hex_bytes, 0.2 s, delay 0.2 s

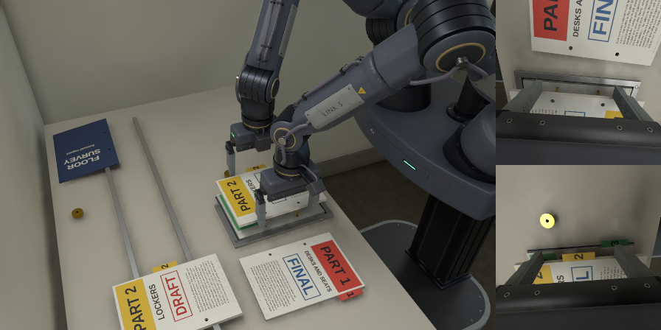R 17 699 822, -2 100 2, 92 1 39, 110. L 83 702 668, 0 100 0, -92 0 -39, 110. Base. Camera 1510, 0 65 76, 100 0 0

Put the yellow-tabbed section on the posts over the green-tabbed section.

7F7804894800800800004804807894800800800000800800800
